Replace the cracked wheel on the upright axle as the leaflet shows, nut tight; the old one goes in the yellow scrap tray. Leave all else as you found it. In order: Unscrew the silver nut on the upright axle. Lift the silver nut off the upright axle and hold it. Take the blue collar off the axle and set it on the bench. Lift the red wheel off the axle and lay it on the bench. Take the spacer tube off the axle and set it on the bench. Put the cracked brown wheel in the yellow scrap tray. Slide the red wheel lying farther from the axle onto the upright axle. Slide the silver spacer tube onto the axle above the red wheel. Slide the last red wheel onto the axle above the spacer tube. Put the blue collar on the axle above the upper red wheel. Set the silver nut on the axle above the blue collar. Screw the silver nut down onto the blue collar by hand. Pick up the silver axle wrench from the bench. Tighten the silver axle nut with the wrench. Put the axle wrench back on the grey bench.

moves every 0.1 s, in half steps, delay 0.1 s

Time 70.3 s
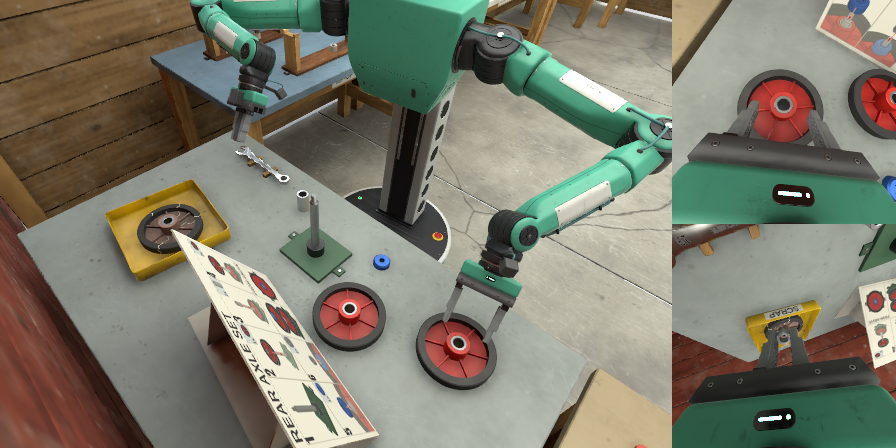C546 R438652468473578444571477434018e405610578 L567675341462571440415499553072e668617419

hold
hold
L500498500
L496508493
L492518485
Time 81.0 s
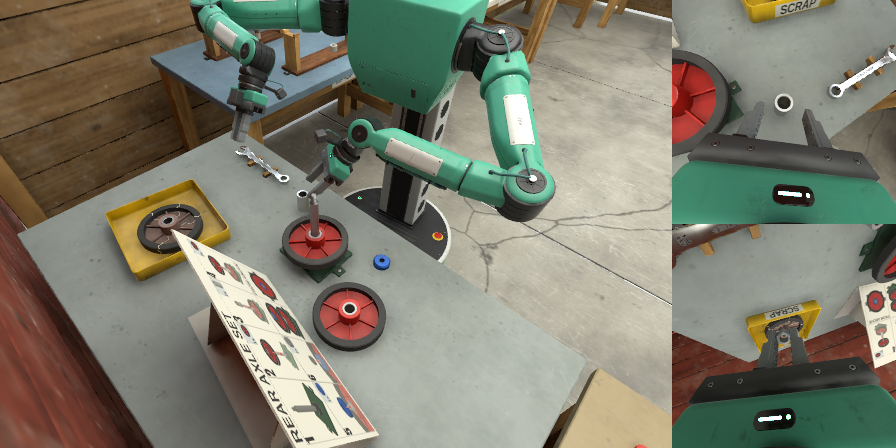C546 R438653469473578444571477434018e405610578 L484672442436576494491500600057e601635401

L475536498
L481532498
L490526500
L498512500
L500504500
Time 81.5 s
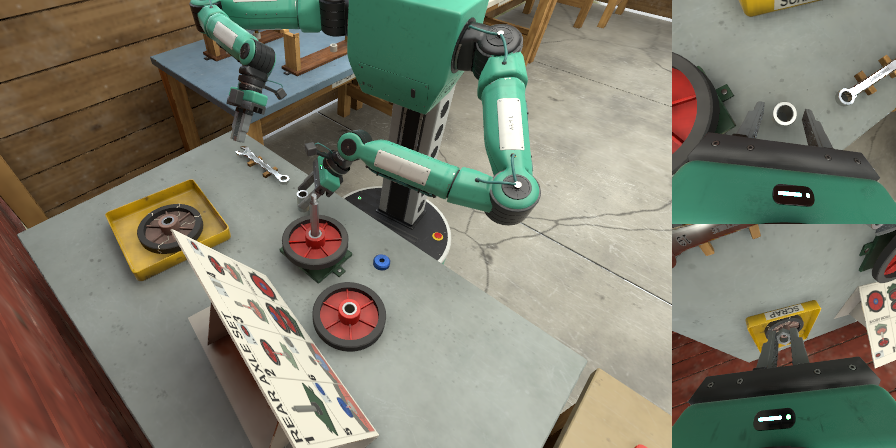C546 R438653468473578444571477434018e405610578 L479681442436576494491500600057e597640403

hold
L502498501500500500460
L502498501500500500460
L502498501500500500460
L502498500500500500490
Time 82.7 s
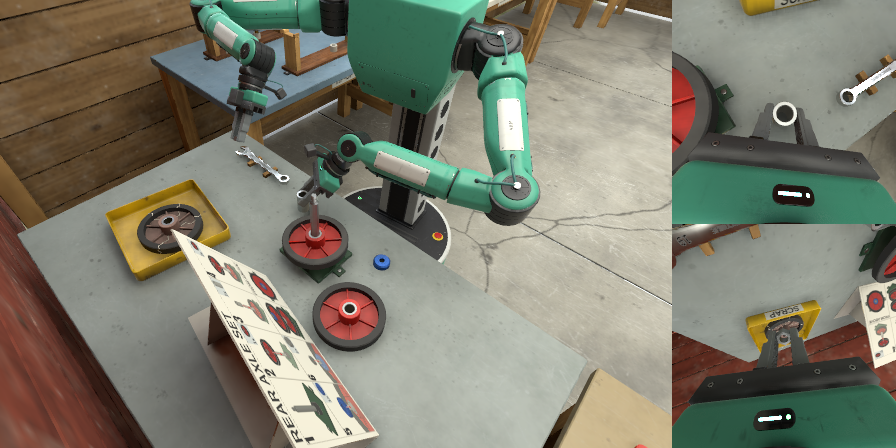C546 R438653468473578444571477434018e405610578 L479681441436576494491500600031e597641403

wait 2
L502474501
L502448501e493468489
L502420500e490452484
L502402500e488442482
L502392500
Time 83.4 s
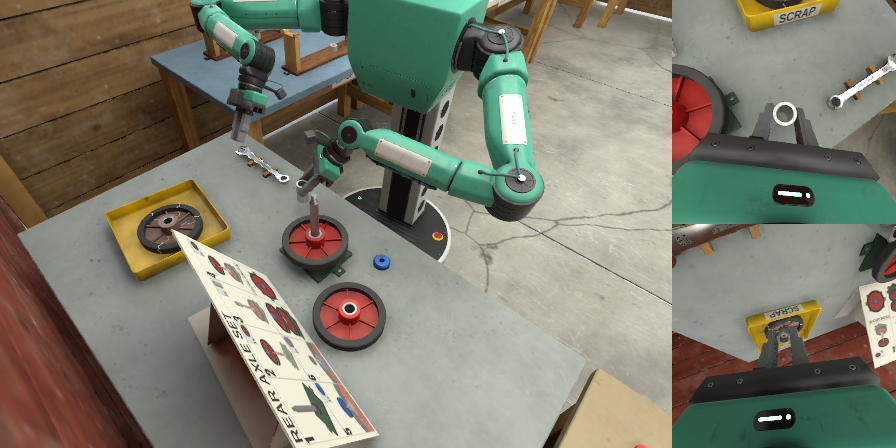C546 R438653468473578444571477434018e405610578 L479669442435576494491500600031e596635401

L502390500
L503388495500498500500
L504390485500496500500
L509400463500492500500e508440490
L516410440498488500500e526446490
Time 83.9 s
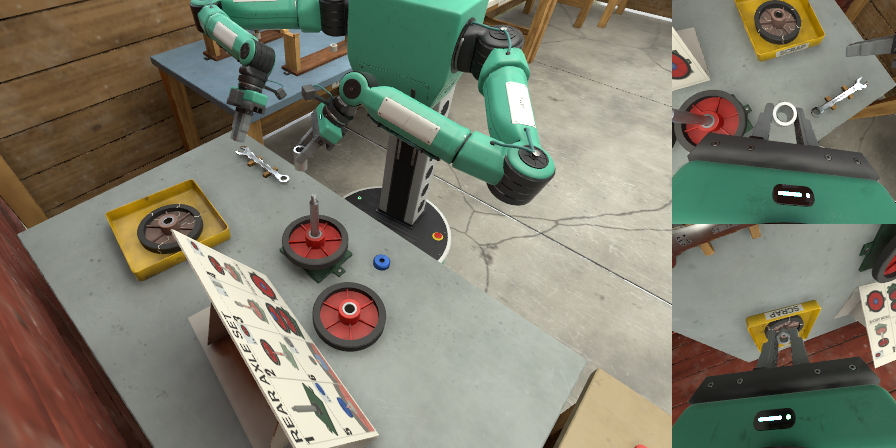C546 R438653469473578444571477434018e405610578 L480640439436576493489500599031e593620398

L522428421498484500500e535460493
L525444408500482500500e546472493
L527458399500480500500
L528466396500480500500
L527478401498480500500
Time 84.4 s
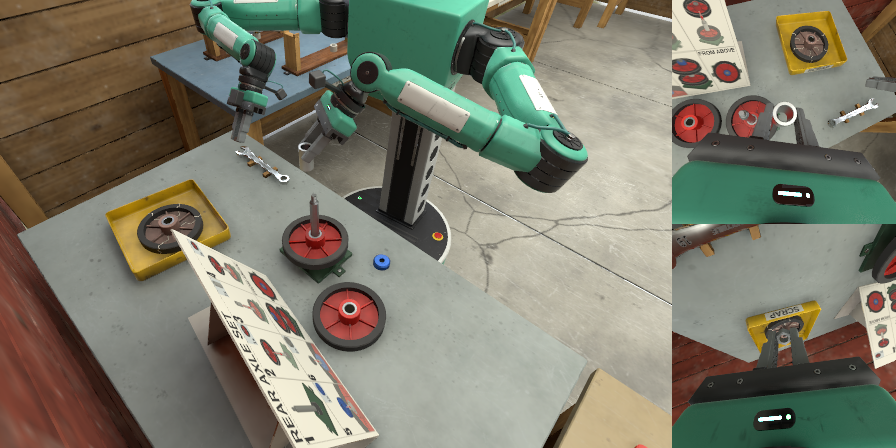C546 R438653468473578444571477434018e405611578 L485625416438576483473500596031e602609396

L524498414498482500500
L516520447500488502500
L507532478
L503524495
hold
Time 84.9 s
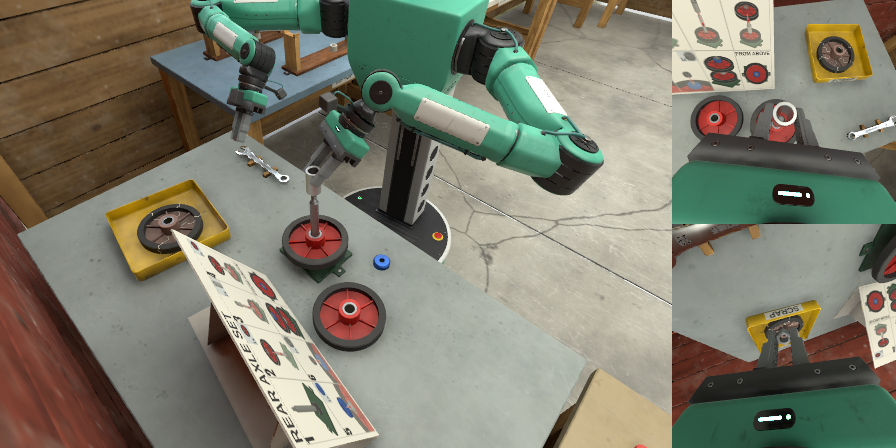C546 R438653468473578444571477434018e405611578 L489628401439576477463500593031e610611396

hold
hold
hold
L500516502
L500532502e499508502
L500540502
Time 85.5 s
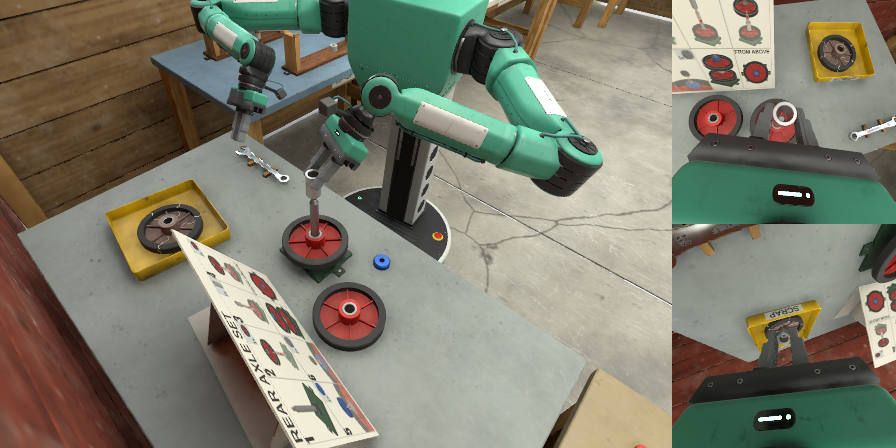C546 R438653468473578444571477434018e405611578 L489631401439576476463500593031e611612396

L502540501
L503554503
L502566501
L502574501
L502576501
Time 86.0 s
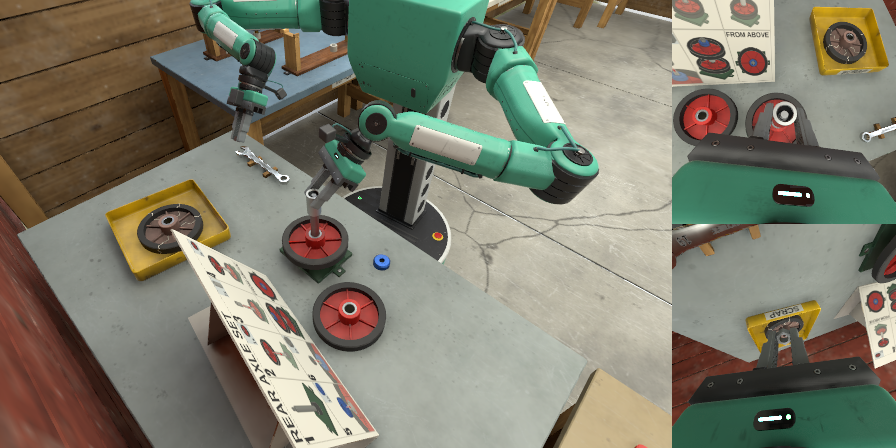C546 R438653468473578444571477434018e405610578 L489647401440576476463500593031e613620397

L502570501
L502560501
L502542501
L500526502
hold
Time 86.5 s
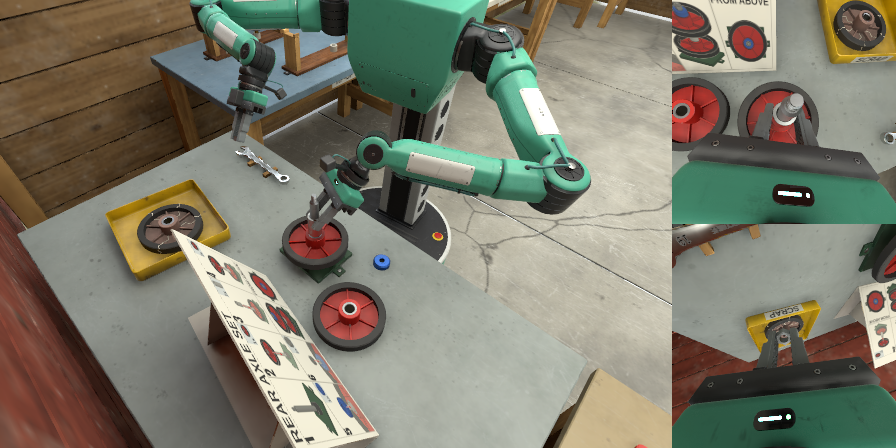C546 R438653468473578444571477434018e405610578 L489661401440576476463500593031e614627399

L502504501
hold
hold
L500498500500500500500
hold
hold
L502498501
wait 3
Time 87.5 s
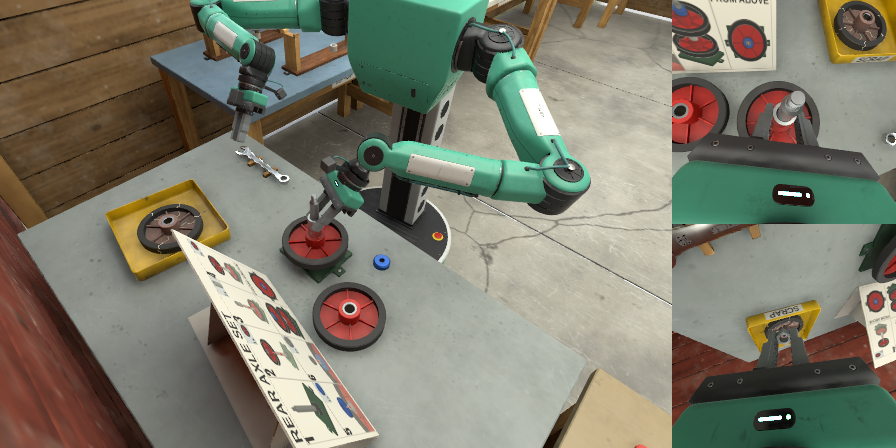C546 R438653468473578444571477434018e405610578 L489661401439575476463500593031e614628399

hold
L500498502500500500526
hold
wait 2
L504494501
L511480503500500498500
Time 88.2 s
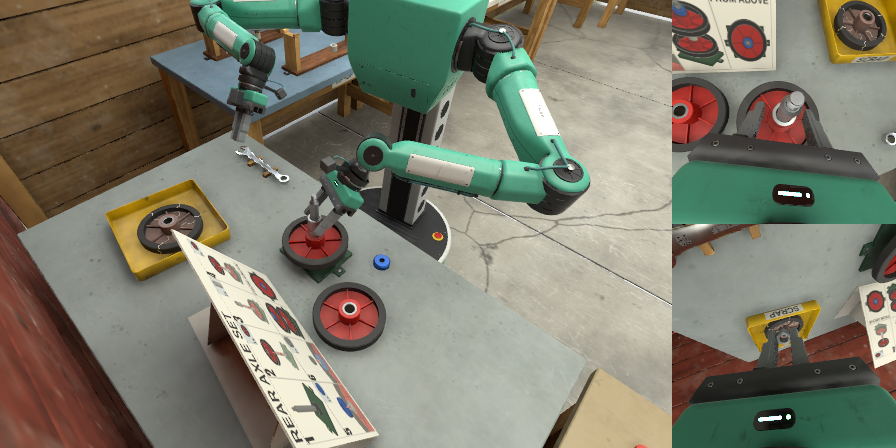C546 R438653468473578444571477434018e405610578 L489661401439575476463500593057e614627399

L523460509
L539440515
L557438513500498500507
L571472489500492500500
L577512463500486500514
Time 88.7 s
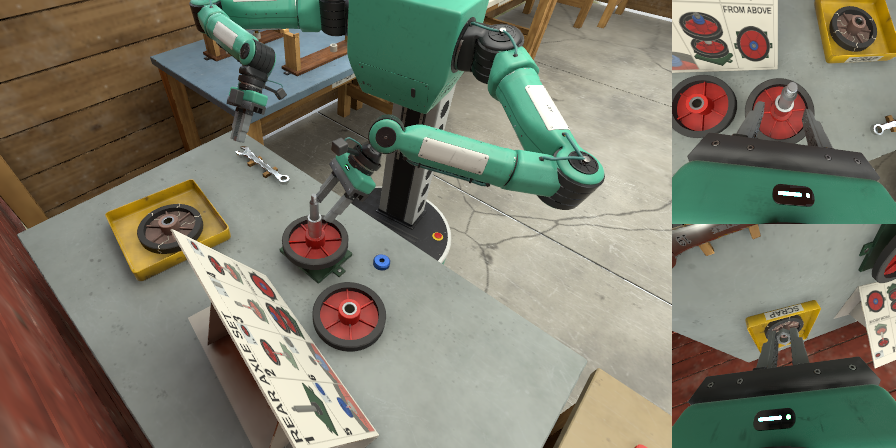C546 R438653468473578444571477434018e405610578 L497651403440576475463500593058e620622399

L570538440500482502500e570502518
L557544422500482502500
L547546413499482502500
L536542411498482500500
L527540409498484500500
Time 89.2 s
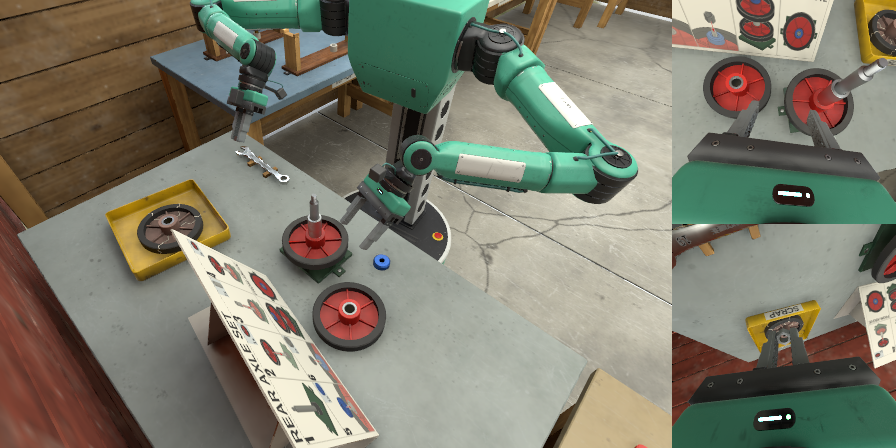C546 R438653468473578444571477434018e405610578 L514660384443575466448500586072e638624404

L518538405498486500500
L505540412499488502500
L494542423499490502500
L486540450500494500500e469514493
L484530477e474510494
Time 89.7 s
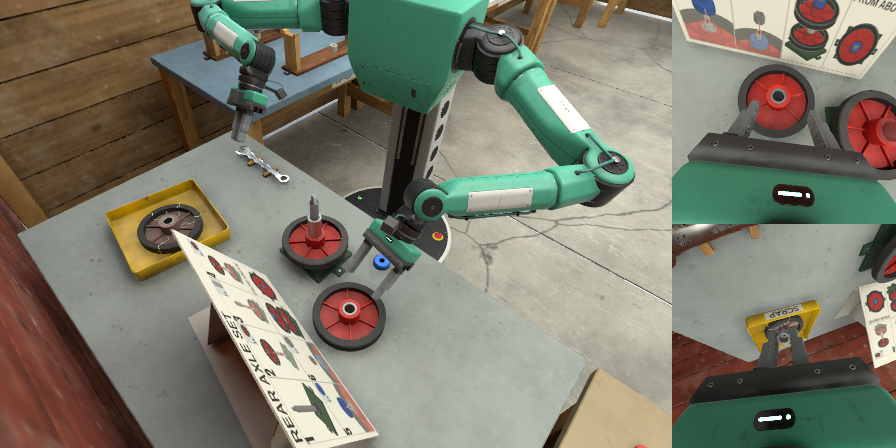C546 R438652468473578444571477433018e405610578 L517670363447574459439500580072e637627404

L490514494e485508497
Le491504498
L500498502
hold
hold
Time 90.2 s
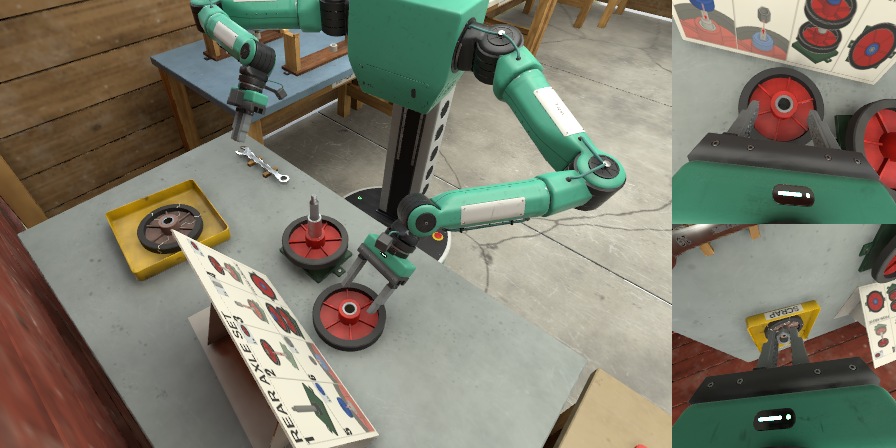C546 R438652468473578444571477434018e405610578 L514674359447574459439500579072e634628403

hold
hold
L499498504
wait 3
L495508495
L487518489
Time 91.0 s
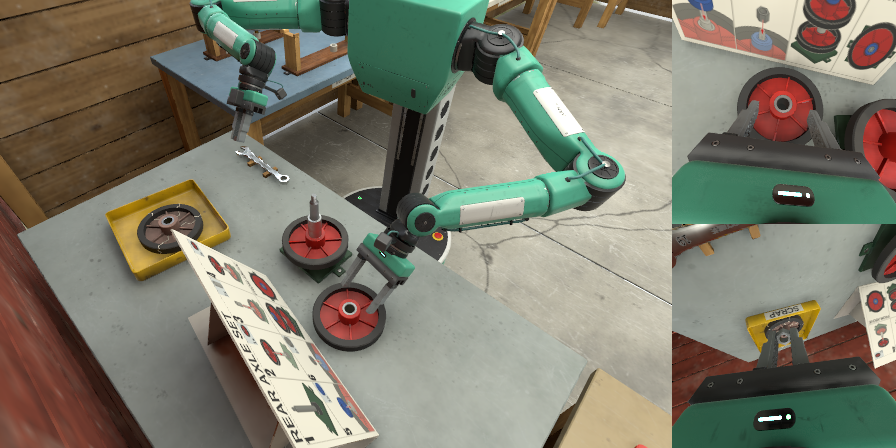C546 R438653468473578444571477434018e405610578 L514674360447574459439500579072e634628403

L482528486
L482530486
L487528489
L492522494
hold
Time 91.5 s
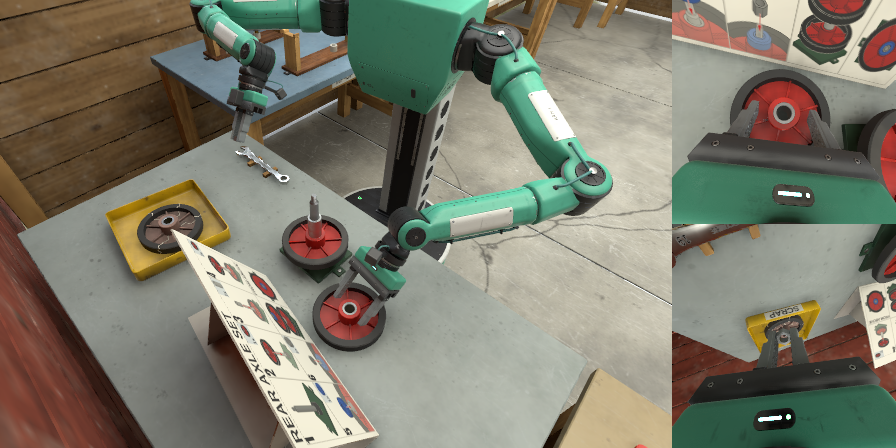C546 R438653468473578444571477434018e405610578 L510682356447575459439500579072e629632403

L500502502
hold
L502498500498500500460
L502498500498500500460
L500498502500500500460
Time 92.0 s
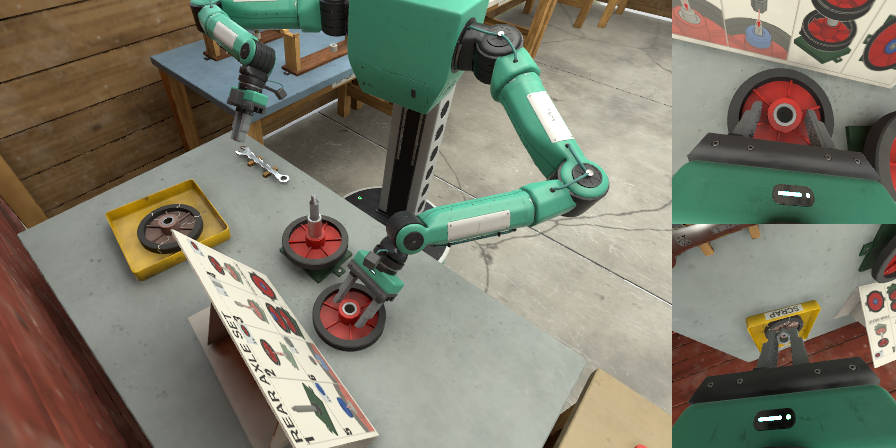C546 R438653468473578444571477434018e405610578 L509683355447574459439500579053e628633403

L500498502500500500460
L500498502500500500490
L500498502500500500490
L500498502500500500490
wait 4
L502476501
L502452501
L500420500
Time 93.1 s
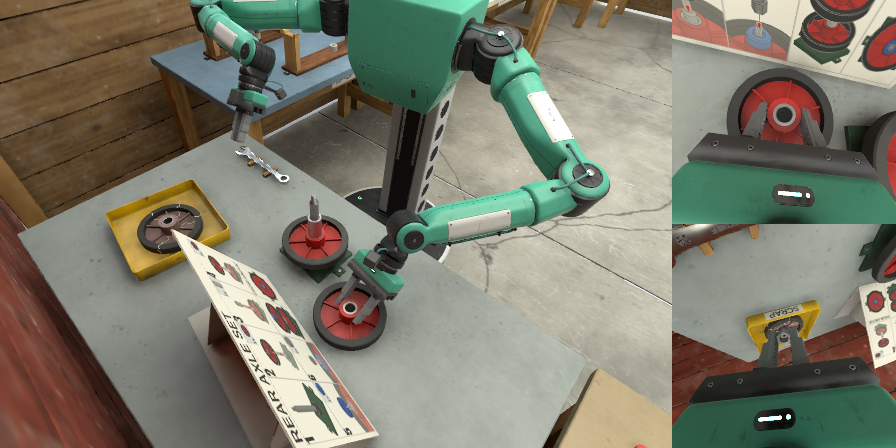C546 R438653468473578444571477433018e405610578 L510681355447574459439500579047e628632403

L501402504e500460490
L500388502e497454488
L500392502e498456490
L498392507
L494394516500502500500
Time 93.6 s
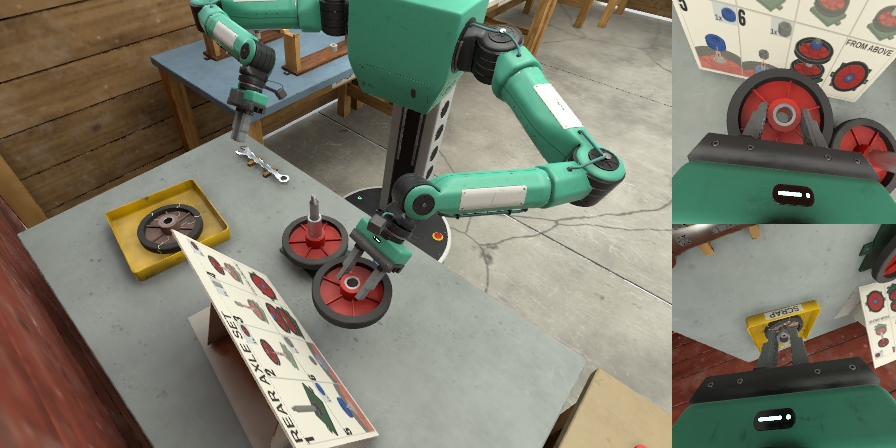C546 R438652468473578444571477434018e405610578 L510656356447574459439500579047e629622401

L486402534500506500500
L477410551498510500500
L468428572498512500500
L463444585500514500500
L461456592500516500500
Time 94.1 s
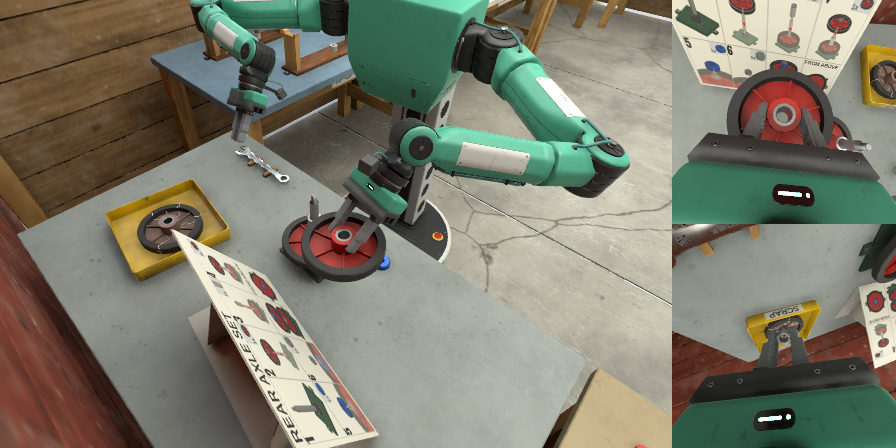C546 R438653468473578444571477433018e405610578 L504634368445574463445500583047e625614398

L461462594500518502500e468486493
L460464596500518502500e459486493
L461468594500516500500e459488493
L463484587500516500500e460496495
L469502577500514500500e462504497
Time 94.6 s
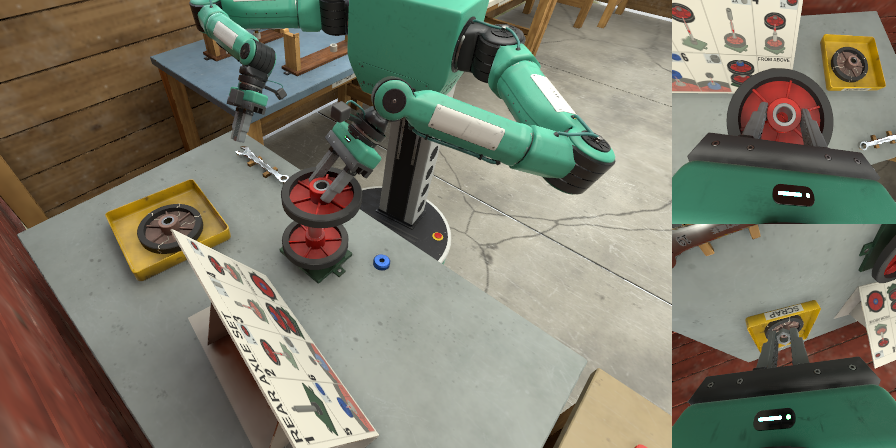C546 R438652468473578444571477433018e405610578 L493625393439574472458500591047e616611397

L483522547500508500500e481514498
L495528520e492516500
L501518504500502502500e504512501
hold
hold
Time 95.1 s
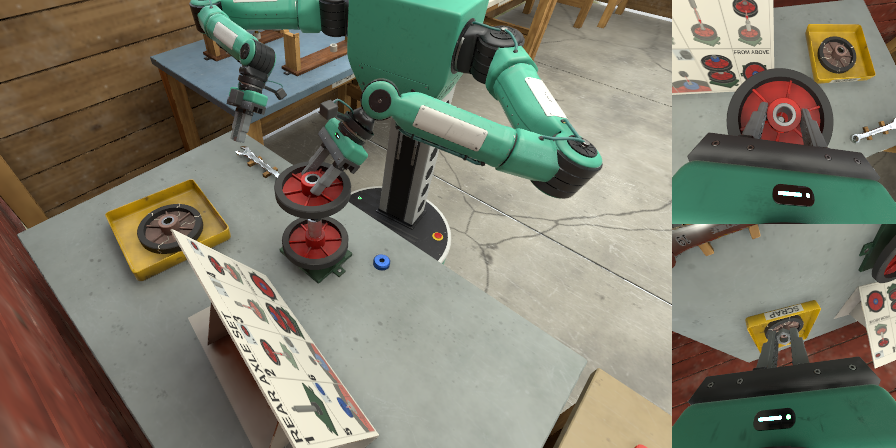C546 R438652468473578444571477434018e405610578 L489631401438574476463500593047e611613396

hold
L502510501
L504524501
L504534501
L504534501
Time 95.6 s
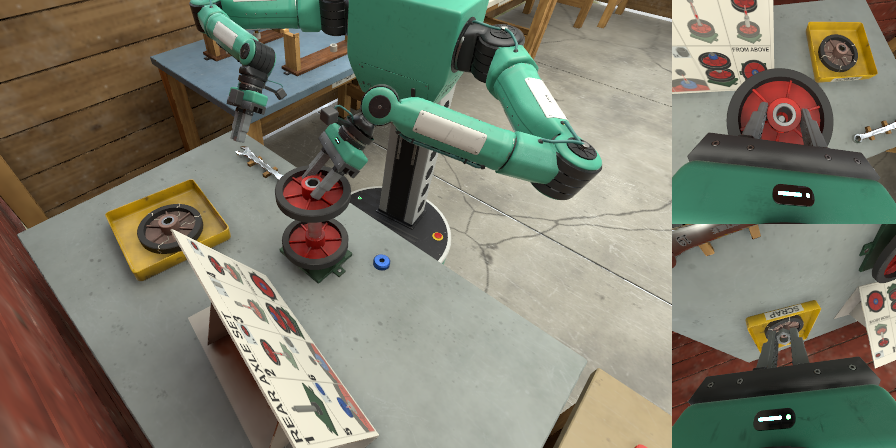C546 R438653468473578444571477434018e405610578 L489636401438574475463500593047e612615397

L502538501
L503544503
L502548500
L502540501
L504526501
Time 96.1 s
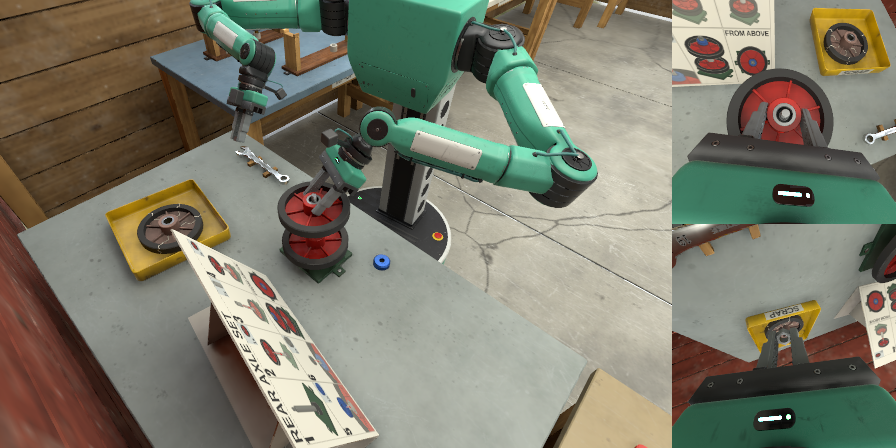C546 R438653468473578444571477434018e405610578 L489647401438574475463500593047e613621398

L502518501
L502506501
L502500501
hold
hold
L502496501500500500500
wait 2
